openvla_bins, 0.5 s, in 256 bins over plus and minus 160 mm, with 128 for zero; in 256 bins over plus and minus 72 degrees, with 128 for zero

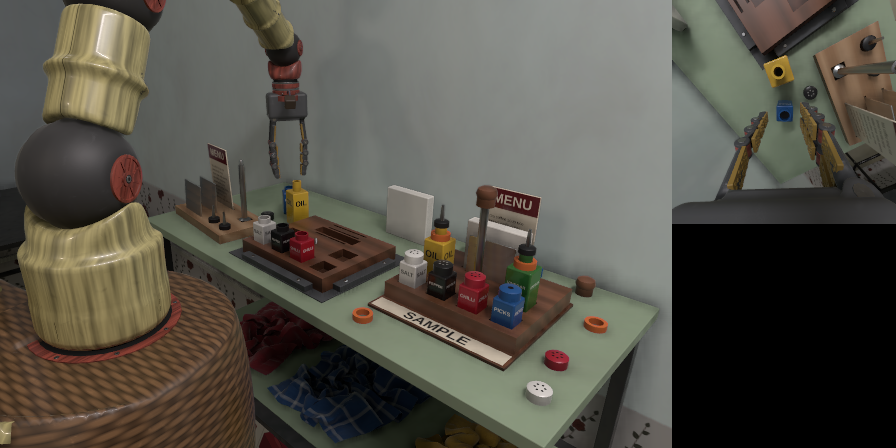R -114 -139 1262, 2 94 33, -97 9 -22, 53. Base. Camera 460, 1 -93 -37

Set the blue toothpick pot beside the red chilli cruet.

127 138 139 130 130 131 102 128 128 128
